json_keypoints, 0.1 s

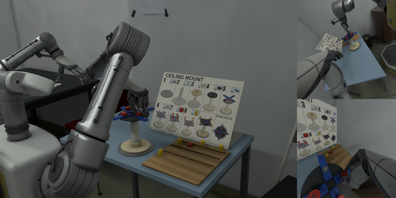R 536 -11 187, 0 2 -100, 32 -95 -1, 9, tips 16 33 134, 17 67 135, 7 48 68, -12 47 60. L 509 449 235, 0 0 -100, -36 93 0, 104, tips 6 35 118, 25 -136 118, 7 -137 118, -12 -138 114. Base. Camera -252 -830 611, 68 66 -31, 68 -73 -5
{"right": {"points": [535.5, -13.1, 306.6, 531.2, 2.4, 186.8, 540.3, -24.7, 186.4], "thumb": [15.7, 32.9, 133.8], "index": [16.6, 67.0, 134.9], "middle": [7.3, 48.3, 68.1], "ring": [-11.5, 46.8, 60.1]}, "left": {"points": [509.3, 449.1, 354.9, 486.9, 506.4, 234.7, 531.2, 390.9, 235.0], "thumb": [6.1, 35.2, 117.5], "index": [24.5, -136.1, 117.8], "middle": [6.7, -136.8, 118.3], "ring": [-11.6, -137.6, 114.0]}, "base": [0.0, 0.0, 0.000]}

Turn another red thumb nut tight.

{"right": {"points": [535.5, -10.9, 306.7, 536.5, 0.0, 186.8, 534.6, -19.9, 186.7], "thumb": [16.6, 47.5, 129.9], "index": [18.9, 52.9, 130.9], "middle": [7.2, 48.3, 68.0], "ring": [-11.6, 46.9, 60.2]}, "left": {"points": [509.9, 448.9, 354.6, 487.4, 506.2, 234.5, 531.7, 390.7, 234.7], "thumb": [5.8, 35.1, 117.5], "middle": [6.6, -136.9, 118.2], "ring": [-11.6, -137.6, 114.1]}, "base": [0.1, 0.0, 0.000]}
